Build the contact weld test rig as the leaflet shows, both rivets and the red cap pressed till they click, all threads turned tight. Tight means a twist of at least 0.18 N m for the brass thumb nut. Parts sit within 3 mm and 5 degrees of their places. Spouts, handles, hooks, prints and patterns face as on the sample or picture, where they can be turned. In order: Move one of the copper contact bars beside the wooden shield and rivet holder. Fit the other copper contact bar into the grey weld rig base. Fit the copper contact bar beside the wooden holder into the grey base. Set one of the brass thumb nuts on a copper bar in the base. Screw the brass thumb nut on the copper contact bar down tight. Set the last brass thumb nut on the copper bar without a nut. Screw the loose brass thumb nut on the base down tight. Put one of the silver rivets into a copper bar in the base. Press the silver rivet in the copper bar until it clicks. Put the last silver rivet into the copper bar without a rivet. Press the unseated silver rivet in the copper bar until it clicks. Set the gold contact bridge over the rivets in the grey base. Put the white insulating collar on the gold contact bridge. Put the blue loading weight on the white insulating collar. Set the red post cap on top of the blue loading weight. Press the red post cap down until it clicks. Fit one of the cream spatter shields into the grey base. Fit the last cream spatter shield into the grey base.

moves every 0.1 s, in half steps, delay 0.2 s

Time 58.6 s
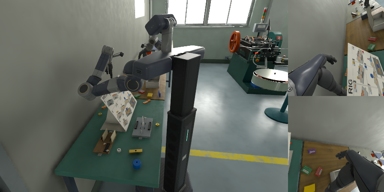C528 R496610627500600500432500573096t515488623i523606624m506606625r490540566l479539560e576607605 L430612547500600500539500408091t515507625i524401625m506400625r490460567l479461559e412609468

L448538433500520503500
L451550424500526503500
L459560421499530501500e543564416
L466566423499532501500e551562422
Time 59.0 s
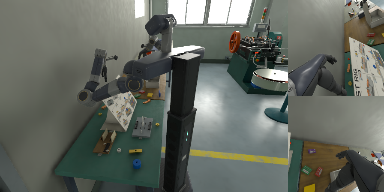C528 R496610627500600500432500573096t515488623i523606624m506606625r490540566l479539560e576607605 L420616537499600500531500405091t515507625i524400625m506400625r490460567l479461559e414617455

L472574425500536503500e559564434
L476578430500538503500e562560448
L479584435499536504500e562554460
L482588441499534504500e560546470
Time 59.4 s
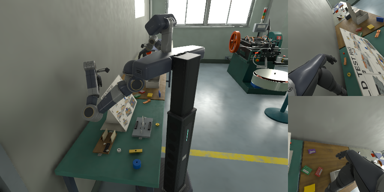C528 R496610627500600500432500573096t515488623i523606624m506606625r490540566l479539560e576607605 L412631520498600500507500400092t515507625i524400625m506400625r490460567l479461559e425631438

L484592448500532503500e555542478
L482594458500530503500e548534488
L477598472500522503500e540528497
L473596485499514504500e530524504
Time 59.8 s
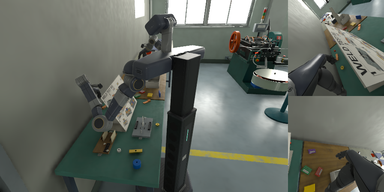C528 R496610627500600500432500573096t515488623i523606624m506606625r490540566l479539560e576607605 L408651507496600501481501402092t515507625i524400625m506400625r490460567l479461559e439642431

L472582498499504504500e517518508
L473562507500496503500
L479542510501494501500
L483526509500494503500
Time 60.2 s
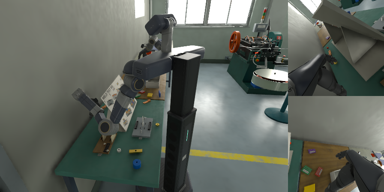C528 R496611627500600500432500573096t515488623i523606624m506606625r490540566l479539560e576607605 L402671503494600502470500404092t515507625i524400625m506400625r490460567l479461559e446648431

L490514504
L497506503500498500500
L501502501
hold
